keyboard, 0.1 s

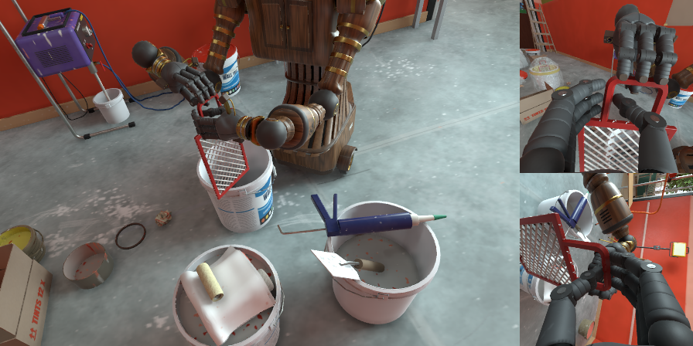R -216 483 790, 74 38 -56, 32 -92 -20, 7, tips 0 -13 144, 23 12 146, 0 12 146, -23 11 146. L -228 517 749, -83 8 55, 55 1 83, 12, tips 0 18 145, 23 -11 146, 0 -12 146, -23 -14 147. Camera 1204, -9 71 70, 99 13 0

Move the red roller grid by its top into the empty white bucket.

R> a2 x7 L> a2 z14
